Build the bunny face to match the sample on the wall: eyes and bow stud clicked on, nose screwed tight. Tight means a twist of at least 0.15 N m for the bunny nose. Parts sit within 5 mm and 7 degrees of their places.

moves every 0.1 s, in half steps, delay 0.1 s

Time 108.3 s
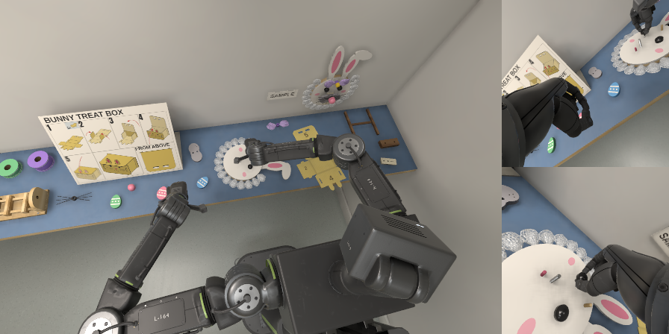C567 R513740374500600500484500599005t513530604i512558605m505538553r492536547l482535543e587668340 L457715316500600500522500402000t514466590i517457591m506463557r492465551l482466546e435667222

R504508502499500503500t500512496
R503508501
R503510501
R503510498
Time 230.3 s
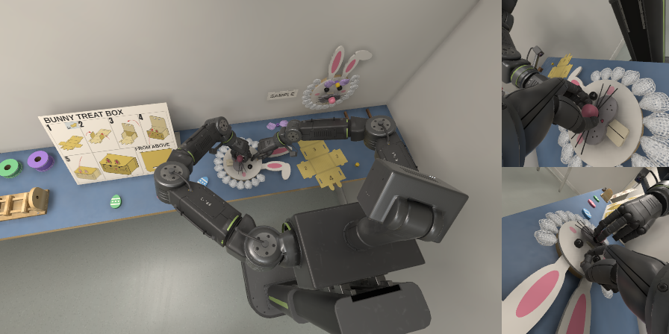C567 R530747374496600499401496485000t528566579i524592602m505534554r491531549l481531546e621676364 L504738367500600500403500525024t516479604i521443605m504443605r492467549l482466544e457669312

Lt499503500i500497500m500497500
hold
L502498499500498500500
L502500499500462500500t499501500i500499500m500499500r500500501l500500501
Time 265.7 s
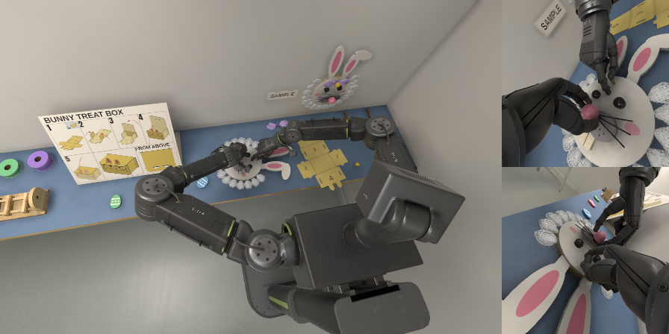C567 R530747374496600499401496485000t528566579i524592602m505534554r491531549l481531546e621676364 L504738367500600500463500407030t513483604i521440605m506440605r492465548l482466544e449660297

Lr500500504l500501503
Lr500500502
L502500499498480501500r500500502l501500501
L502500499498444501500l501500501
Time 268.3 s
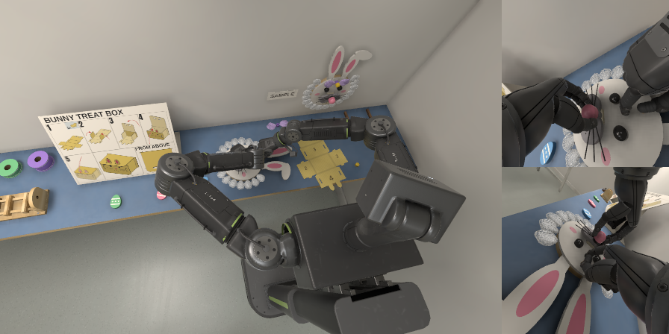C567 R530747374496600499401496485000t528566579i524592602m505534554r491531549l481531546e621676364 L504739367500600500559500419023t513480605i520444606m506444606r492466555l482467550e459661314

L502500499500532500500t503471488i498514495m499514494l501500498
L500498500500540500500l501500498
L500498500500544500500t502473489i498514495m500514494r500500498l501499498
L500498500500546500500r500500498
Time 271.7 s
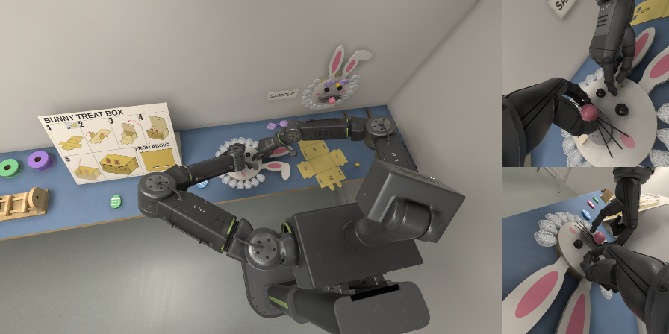C567 R530747374495600499401495485000t528566579i524588603m505534554r491531549l481531546e621676364 L504739367500600500491500400034t513484604i520438605m505438605r491466551l482466547e450662300

R502504499 L502498499500478500500r500500502
R502508499i500502500 L502498499500438500500r500500502l501500501e517514532
R502510499i500502499 L502500499500402500500l500500501
R502514499i500502499 L502500499501378502500r500500501l500500501e549522578
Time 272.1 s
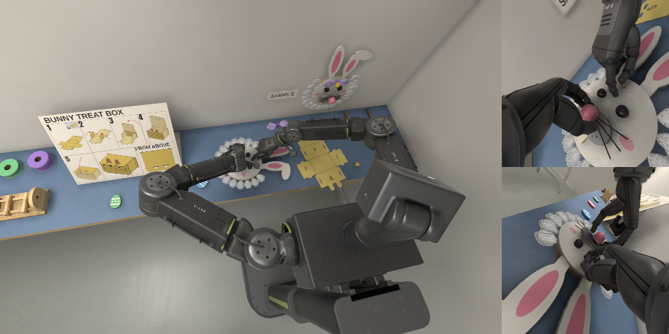C567 R530747374496600499401495485000t528566579i524589603m505534554r491531549l481531546e621676364 L504739367500600499501499400034t513484604i520438605m505438605r491465554l482466548e450663301

R502514499i500501499 L502498499501390502500l500500501e555506581
Ri500501500 L502498499502426503500
L500498500r500501501l501500501
Ri499499501 L497498499501484502500
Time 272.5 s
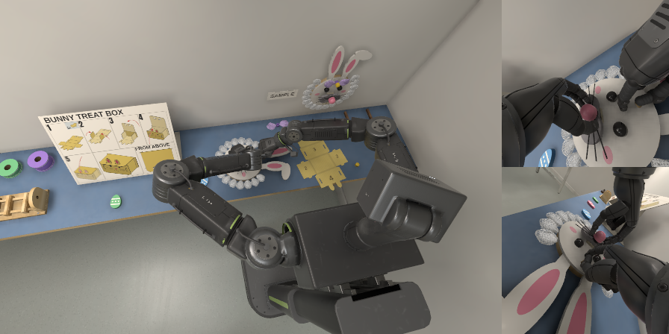C567 R530748374494600499401494485000t528566579i525593601m505534554r491531549l481531546e622678364 L505739367500600500556500417034t513484604i520438605m505438605r491465555l481466549e457664313

hold
Rt499499501 Ll500501501
Ri499498501 L500500500
hold
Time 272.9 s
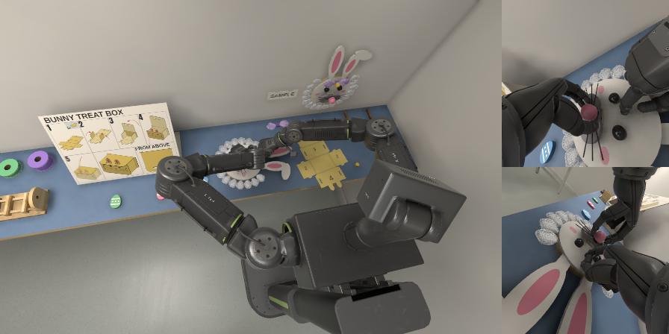C567 R530748374494600498401494485000t527566579i524593602m505534554r491531549l481531546e622678364 L504739367500600500560500420034t513484604i520438605m505438605r491466556l482467550e458664313

Ri499498501
Rt500500501i499497501 L497498499e503486505
Lt500495500i500504500m500505500e504482507
Rt500500502
Li500504500m500505500e507482507
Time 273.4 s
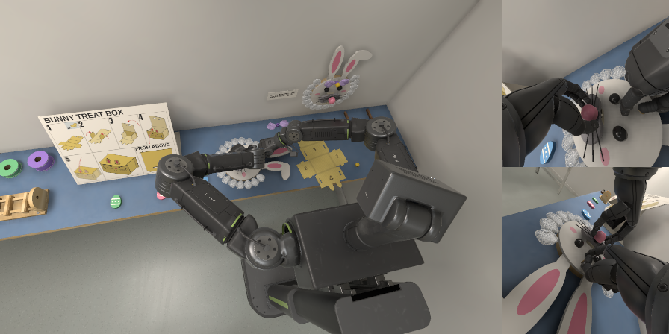C567 R530748374494600498401494485000t527566579i524593601m505534554r491531549l481531546e622678364 L504739367500600500560500420027t513481604i520441605m505441605r491466556l482467550e458662314

Rt501499502 Lt500496500i500504500m500505500
Ri499496502 Li500504500m500505500e507484507
Lt500501500i500504500m501500500
L499498498500508500500i500504500
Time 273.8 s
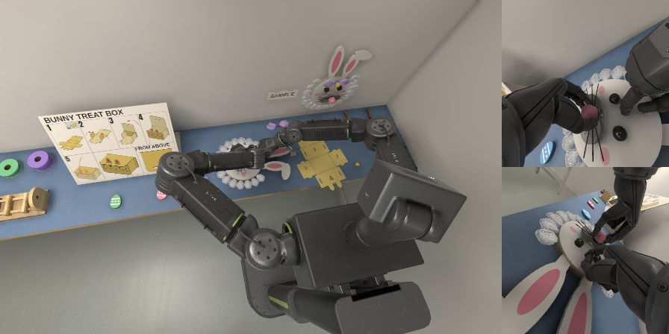C567 R530748374494600498401494485000t527566579i524593602m505534554r491531549l481531546e622678364 L504739367500600500560500420023t513479605i520444605m505444606r491466556l482467550e459661315

Ri499495502 L499498498500522500500t500494499i500501500m500504499
Ri499496501 L499498498500534500500t501482496i499507498m499510497r500500498l501500498
L499500498500542500500t502477493i498509497m499512496
Ri499495501 L499500498500544500500t501479493r500500497
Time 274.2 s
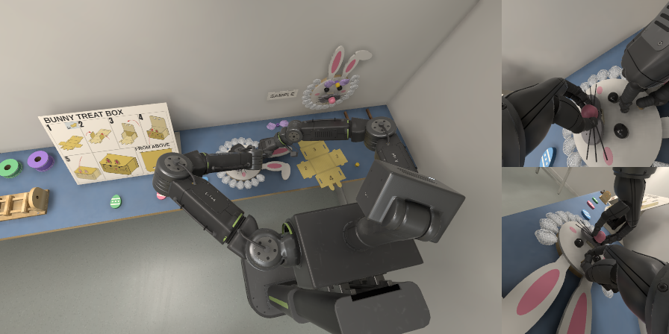C567 R530748374494600498401494485000t527566579i524593602m505534554r491531549l481531546e622678364 L504739367500600500551500414021t514478605i520445605m505445606r491466555l482467550e458660313

Rt501498503i499495502 L499498498502546499500i499510497l501500498
L499498498502546499500t498479492m500511495r500500498e475506464
Ri499494502 L499498498502546499500t497477492i499512496m500512495r500500498l501500498
Ri499495502 L500498500500540500500t497474490i498513495m500513494r500500498l500500498e476512465
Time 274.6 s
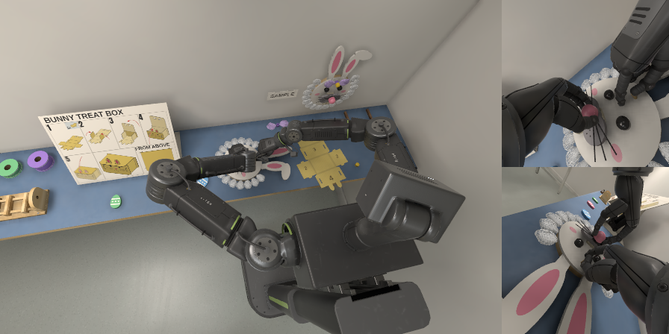C567 R530748374494600498401494485000t528566579i524593602m505534554r491531549l481531546e622678364 L504739367500600500525500403019t517477604i520445605m505446605r492467552l483467547e453660307

Rt500498503i499495502 L500498500500532500500t497473489i498514495m500514494r500500498
L500498500500524500500r500500498l500500498
L500498500500518500500t496473489r500500498
Ri499495502 L500498500500516500500
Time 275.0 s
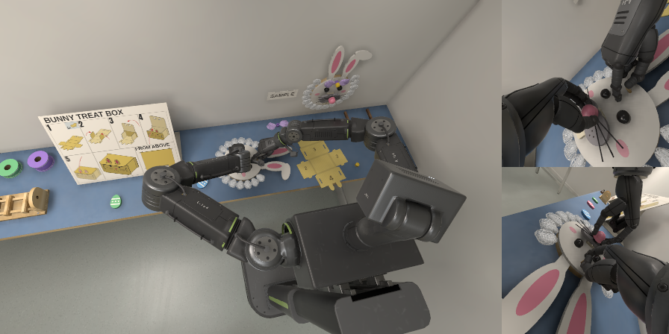C567 R530748374494600498401494485000t528566579i524593602m505534554r491531549l481531546e622678364 L504739367500600500512500401019t516477604i520446605m505446605r492467550l482467545e452661304

L500498500500516500500
L500498500500516500500t495473489r500499499l500499499
Rt500498503 L499498498501516497500
Ri499494502 L500498500501516497500
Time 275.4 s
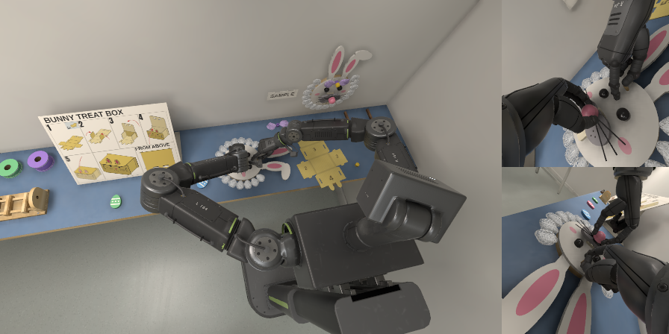C567 R530748374494600498401494485000t527566579i524593602m505534554r491531549l481531546e622678364 L504739367500600500503500400019t516477604i520446605m505446605r492466549l482467544e451660302

L499498498500516500500
L500498500500516500500i498512496r500499499l500499499
L500498500500516500500
L500498500500514500500t494473488
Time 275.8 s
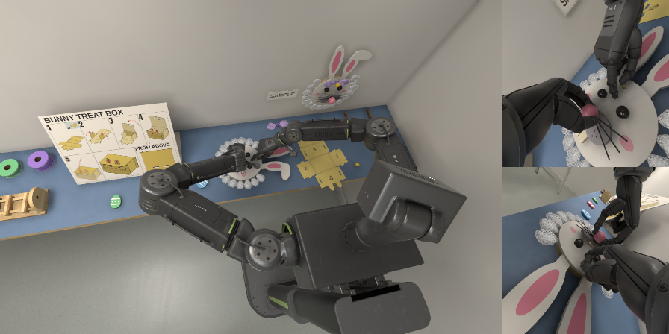C567 R530748374494600498401494485000t527566579i524593602m505534554r491531549l481531546e622678364 L504739367500600500495500400019t516477604i520446605m506446605r492465548l482466543e450660301

hold
hold
Lr499499499
hold
Rt500498504
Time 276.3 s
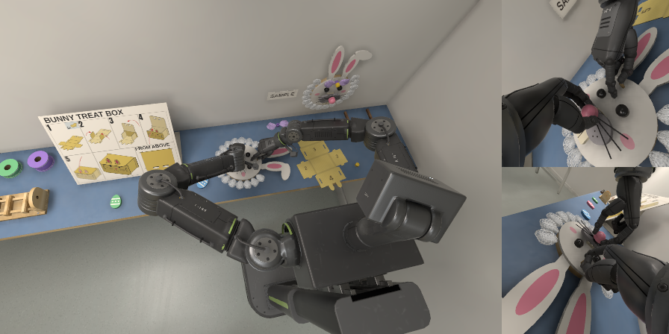C567 R530748374494600498401494485000t527566579i524593602m505534554r491531549l481531546e622678364 L504739367500600500491500400019t515477604i520446605m506445605r491464547l482465543e450660301

hold
Lt496486496i499506498m500507497
Lt501500500i500501500m500501500
Lt500501500i500499500m500499500
Lt500501500i500498500m500498500
L501500497t499501500i500498500m500498500
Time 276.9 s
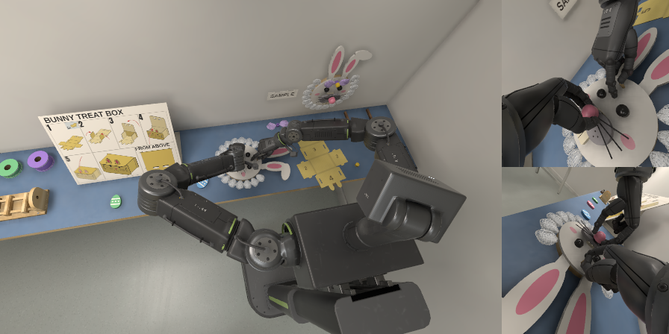C567 R530748374494600498401494485000t527566579i524593602m505534554r491531549l481531546e622677364 L504738367500600500491500400024t517480604i521444605m506443606r491464547l482465543e450660301

Rt500497504 Lt499502500i500497500m500497500
Lt498505500i500495500m500493500r500501503l500500502
Lt497504500m500495499l500501502
Ri500494501 Lr500501506l501502505
Lt498500500l500501503
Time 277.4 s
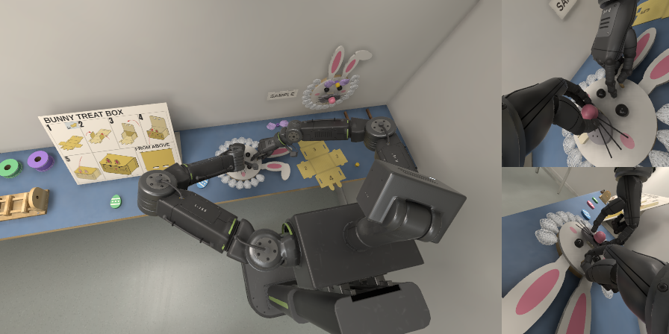C567 R530748374494600498401494485000t527566579i524592602m505534554r491531549l481531546e622678364 L504739367500600500490500400032t515483604i521440605m506438606r491465549l481466544e450660300

Li499499500r500500502l500500502
R502506499i499492502 L500496500r500500502l500500501
R502496499i500494502 L500490500l501500501
R501482497 L502480499
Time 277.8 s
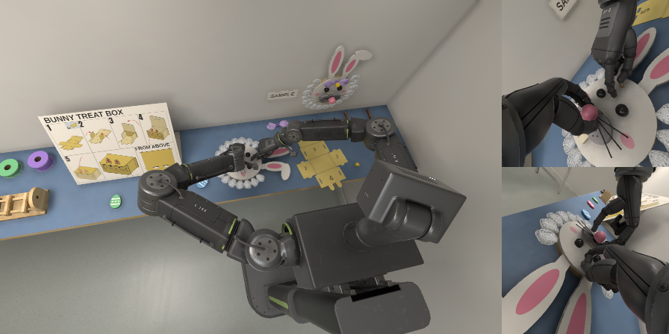C567 R530748374494600498401494485000t527566579i524592601m505534554r491531549l481531546e622677364 L504739367500600500490500400033t513484604i520438605m506437605r491466553l481467547e450660300

R501464497 L502470499r500500502l501500501
R501442497i499496502 L503458498l500500501
R502424496t500501498i500502500 L502450496l500500501
R502428496t500502497i500505499e506456506 L502452496l500500501
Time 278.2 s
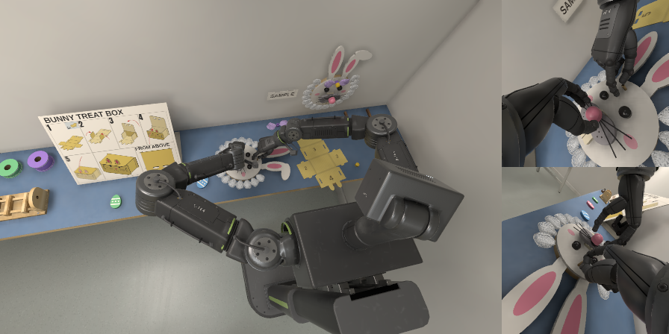C567 R530744374496600499401496485000t527563583i524587603m505534554r491531549l481531546e622674365 L504735367500600500490500400033t513483604i520438605m506437605r491466555l482467549e449658299

R502450496t500502497
hold
hold
L502496499
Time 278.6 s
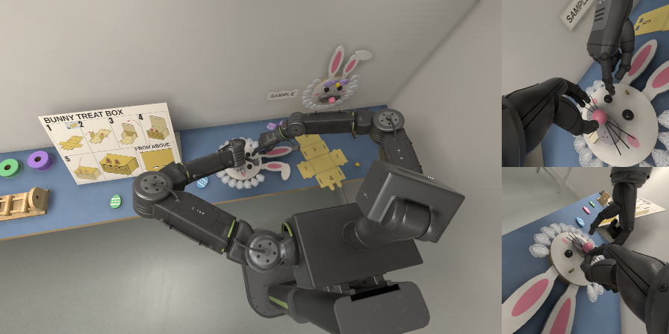C567 R530735374496600499401496485000t527565580i524591602m505534554r491531549l481531546e623668365 L504729367500600500490500400033t513483604i520438605m506437605r491466555l482467550e449655298

R502498499
hold
Lt500501500i500499500m500501500
Lt499506501i499492501m499508497
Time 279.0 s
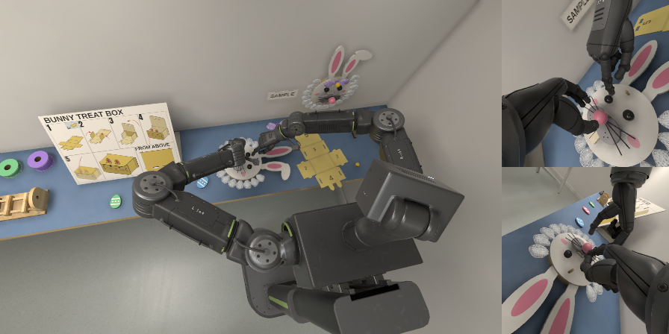C567 R530734374497600499401496485000t527565580i524592602m505534554r491531549l481531546e623668365 L504729367500600500490500400033t513483604i520438605m506437605r491466555l482467550e449655297

Lt499516501i496482501m499520483
Lt500523500i496478500m499525466
Lt501521498i495481498m500518465
Li498489497m501506475
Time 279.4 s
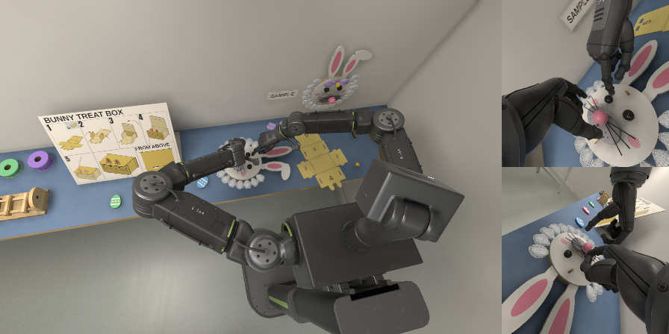C567 R530735374497600499401496485000t527565580i524592602m505534554r491531549l481531546e623668365 L504729367500600500490500400049t512501605i516418606m504461581r491466555l482467550e449655297

Lt500506498i497496498m501500489
Lm500500496
Lm500500498
Lt500501500
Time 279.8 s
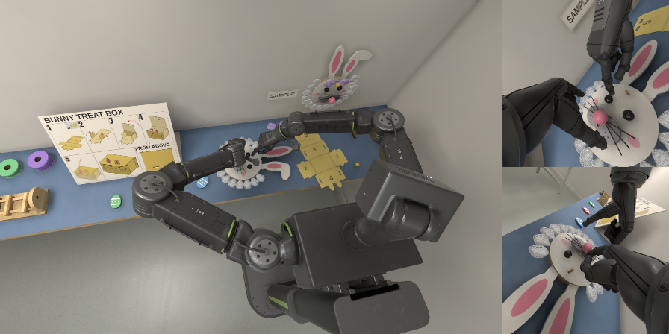C567 R530735374497600499401496485000t527565580i524592602m505534554r491531549l481531546e623668365 L504729367500600500490500400058t513510603i513415605m505463563r491466555l482467550e449655297

hold
hold
Rt500495506i498500500
Rt498477519i495500501m500501503r500501501
Rt492448526i492498501m501501504r500500501l501500501
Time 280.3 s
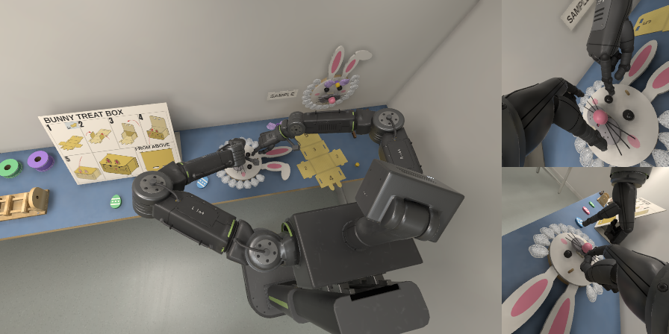C567 R530735374497600499401496485000t527565581i524592602m505534554r491531549l481531546e623668365 L504729367500600500490500400059t513511603i513415605m505463562r491466555l482467550e449655297

Rt489436519i492497501m501502507r500501504
Rt488446507i494497501l501501503
Rt491467498m500502504
Rt495485496i498499500m500501502
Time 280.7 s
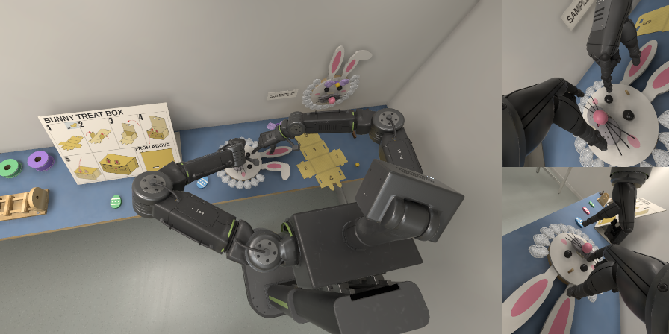C567 R530735374497600499401496485045t518505607i515590603m506535560r491532552l482531547e623668365 L504729367500600500490500400059t513511603i513415605m505463562r491466555l482467550e449655297

Rr500501501
R508500497t499504501i499498501r500501502l500501502 L505500504t500497501i500503501
R536500497500502500500t500511501i500493501 L521502522500496500500t500492501i500508500
R571500496500506500500t500516501i500487501 L543504546500490500500t500488501i500511500
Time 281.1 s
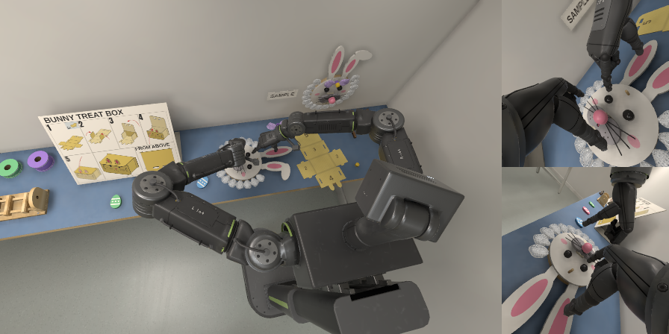C567 R530735374497600499401496485057t513493604i513588604m506536562r491533555l482533549e624668365 L504729367500600500491500400057t513509604i513416606m505463562r491466555l482467550e449655299

R608498496500510500500t500512500i500485501e599484488 L566506572500484500500t500488500i500509499
R633498495500512500500t500510499i500487500e615478480 L584508589500480500500t500489500i500509500
R648498492499512498500t500511500i500487500e631478468 L592510598501478502500t500488500i500512500
R652498490499512498500t500512500i500488500e633486457 L597510602502476499500t500487500i500512500
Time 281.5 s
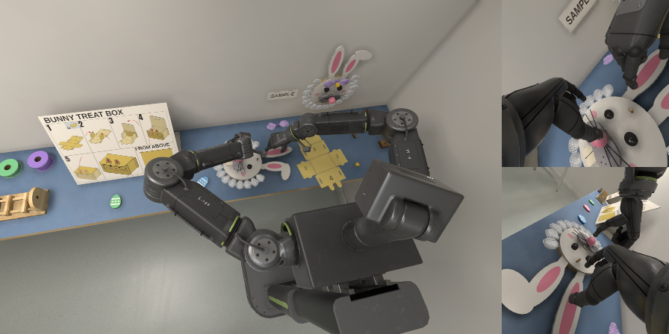C567 R546735374496600500401496490033t513508604i513571605m506536562r491534555l482533550e641665363 L513730378500600499499499400036t513495604i513429605m505463562r491466555l482467550e459656315

R655498491501512497500t500505500i500497500l501500499e632492446 L595510603503476501500t500489500i500506500
R655500491501512497500t500498500i500499500l501500500e630494436 L596510605502476499500t500496500i500502500
R655500491500512496500t500502500i500497500e628494425 L596510605503476501500t500496499i501508498m500500499r500500499
R655500491498512497500i500495500e620498416 L596510605503476501500t500501500i500503500m500501500r500501500
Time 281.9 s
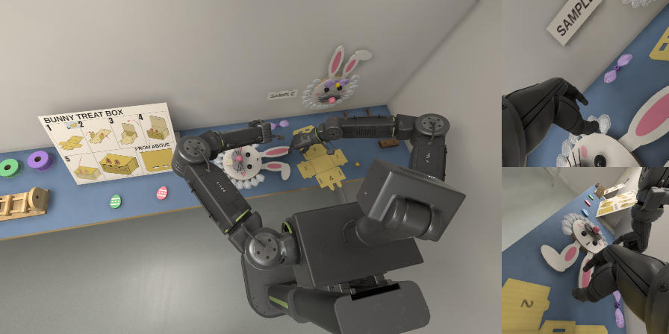C567 R566734374497600500400497495022t513515604i513564605m506536562r491534555l482533550e657664357 L525732393500600499510499400021t513484605i513438606m505463562r491466555l482467550e472658327

R655498491498512497500t500510499i501490499m500500498r500500498l500500498 L595512603503476501500t500498500i500503500m500501500
R652498490499512498500t500502500i500499500m500500501r500501500l500499500 L589516598502476499500t501487498i501511498m500500499r500500499l500500499
R652500490499512498500r500500501 L573528579502482499500t500499500i500499500m500499500r501500500l500500501
R653500492499512498500r500500501l500500501 L552538557502486499500t499500500i499497500
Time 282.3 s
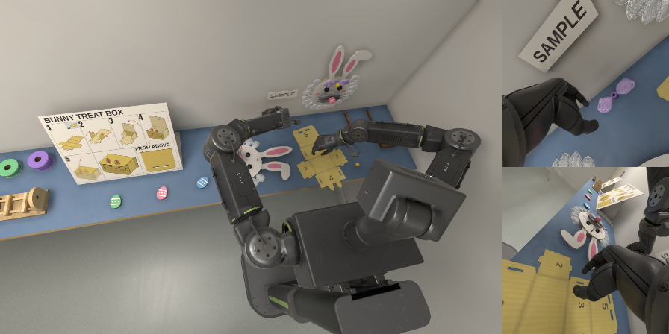C567 R590734373498600500400498502013t513521604i513557605m506536561r491534554l482533549e676664344 L539734410500600499522499403015t513481604i513443605m505464562r491467555l482467549e492663339

R653498492498512497500 L529534531t499505501m500500501r500500501
R653498492500512496500
R652500490500512496500
R647506491500512496500
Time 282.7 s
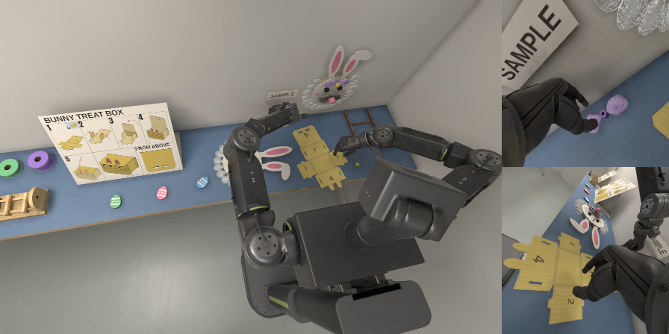C567 R614734373498600500400498509017t513518605i513560605m506536563r492534555l482533550e689665327 L546739418500600499528499404016t513481604i513441605m505463562r492466556l482467550e504669342

R622520492499510498500
R593534494499508498500
R556530496
hold
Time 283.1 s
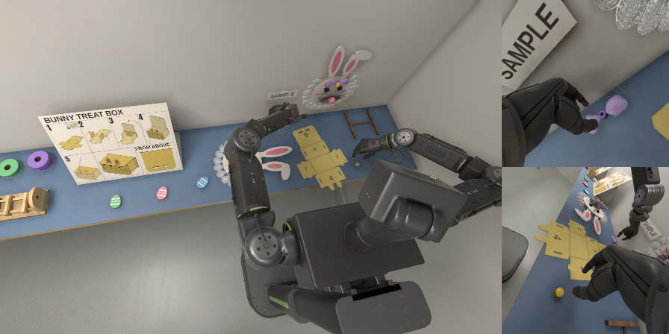C567 R635738373499600500401499515017t513518605i513560605m506536563r492534555l482533550e695665313 L546740418500600499528499404017t513481605i513441605m505464562r492466556l482467551e504669342

hold
hold
R501500497
hold
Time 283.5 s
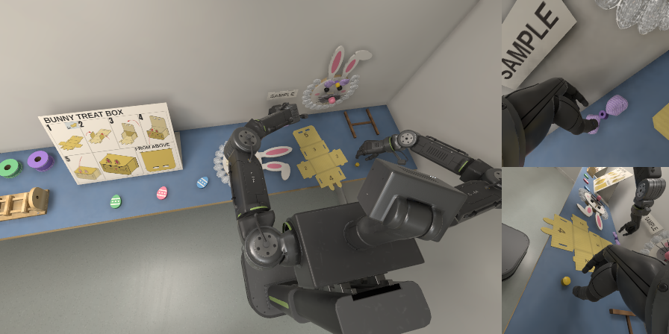C567 R638739373500600500401500516017t513518605i513560605m506536563r492534555l482533550e695665313 L546740418500600499528499404017t513481605i513441605m505464562r492466556l482467551e504669342

hold
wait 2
R494498499
R493498497 L496498498
hold
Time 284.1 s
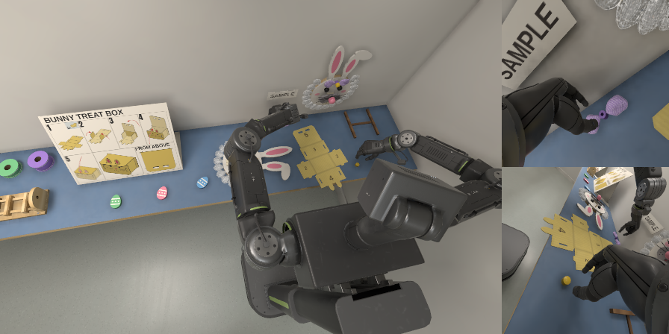C567 R638740373500600500401500516017t513518605i513560605m506536563r492534555l482533550e695665313 L546740418500600499528499404017t513481605i513441605m505464562r492466556l482467551e504669342

hold
L498498497
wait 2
L503510498
L507522500503500501500e520512502
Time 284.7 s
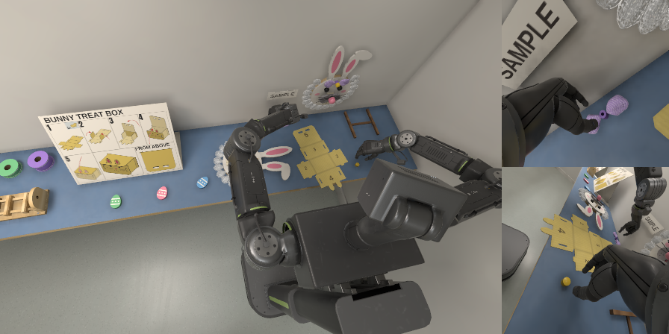C567 R637740373500600500401500516017t513518605i513560605m506536563r492534555l482533550e695665313 L546740418500600499528499404017t513481605i513441605m505464562r492466556l482467551e504669342

L512534500
L512536500
L507536500
L503534498
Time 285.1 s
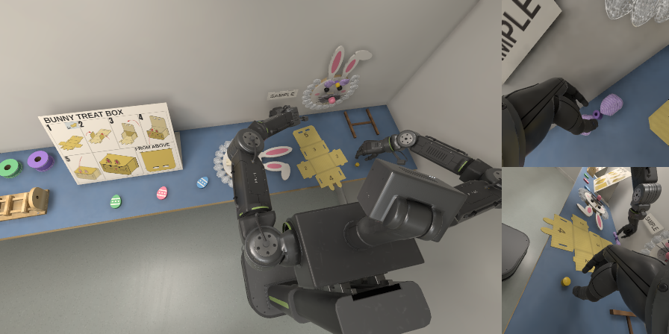C567 R637740373500600500401500516017t513518605i513560605m506536563r492534555l482533550e695665313 L547745418500600500528500404017t513481605i513441605m505464562r492466556l482467551e507672342

L501530497
L500524496
hold
L499506498
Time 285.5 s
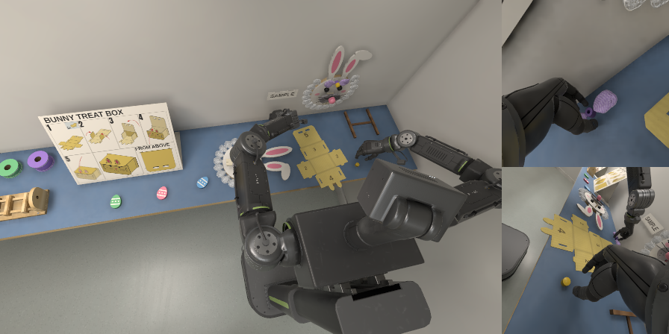C567 R637740373500600500401500516017t513518605i513560605m506536563r492534555l482533550e695665313 L548750418500600500528500404017t513481605i513441605m505464562r492466556l482467551e509675342

hold
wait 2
Lt500496500i500502500
Lt500494500i500504500
L498500497
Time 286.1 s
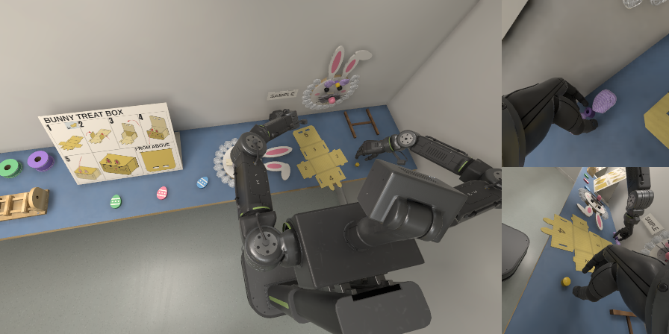C567 R637739373500600500401500516017t513518605i513560605m506536563r492534555l482533550e695665313 L548750419500600500528500404016t512481605i513441605m505464562r492466556l482467551e509676342

Lt501494500i500504501
R497498499 Lt500494500i500504501
Lt500494500i500505500
Lt500494500i501507500
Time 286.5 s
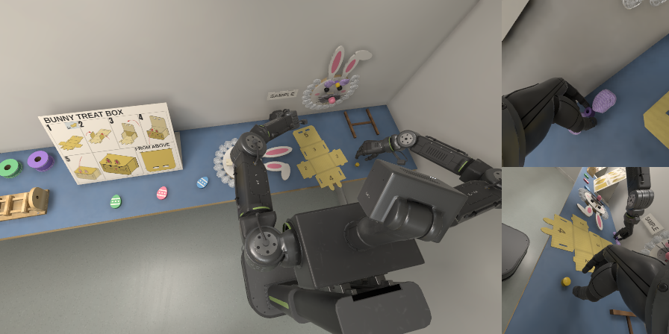C567 R637740373500600500401500516017t513518605i513560605m506536563r492534555l482533550e695665313 L548750418500600500528500404010t512477605i513445606m505464562r492466556l482467551e509676342

L498500497t500494499i501508499
Lt501497499i501504499
Lt501493498i501508497m500500499r500500499l501500499
Lt501489496i502512495m500500497r500500497l501500498
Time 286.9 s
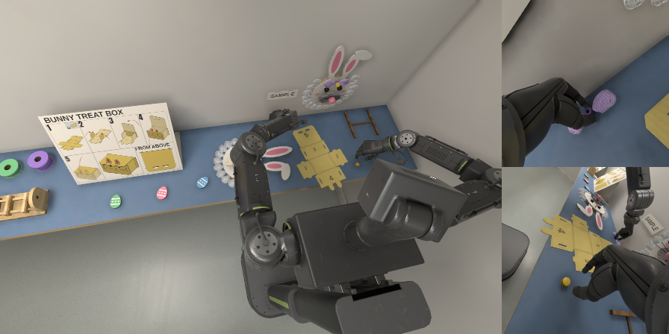C567 R637739373500600500401500516017t513518605i513560605m506536563r492534555l482533550e695665313 L548750419500600501528501404005t512473605i513448606m505464562r492466556l482467551e509676342

L500498496t501487495i502514495
Li502512496m500500497l501500498
Lt501487496i502512496m500500497r500500498l501500498
Lr500500498
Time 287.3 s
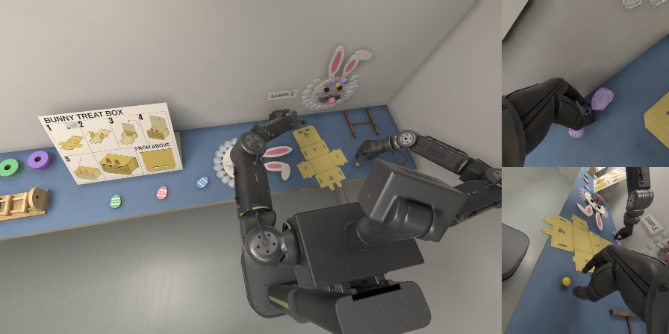C567 R637739373500600500401500516017t513518605i513560605m506536563r492534555l482533550e695665313 L548750418500600500528500404003t513472604i513449605m505463559r492466553l483467548e509676342

hold
Lm500500497r500500498l500500498
hold
hold
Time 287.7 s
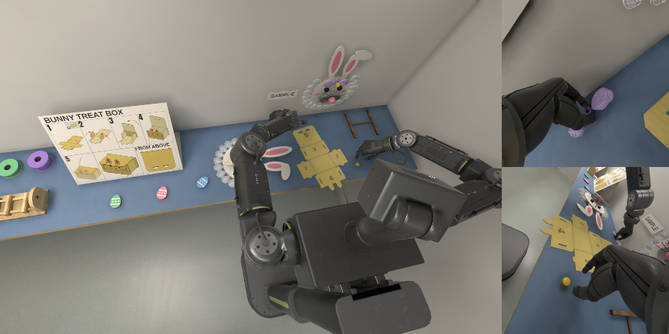C567 R637739373500600500401500516017t513518605i513560605m506536563r492534555l482533550e695665313 L548750418500600500528500404003t513472604i513449605m505463557r492466551l483467547e509676342

L498492497m500500498r500500498l500500498
L498484497
L499474498
L497466499m500499499r500499499l500499499
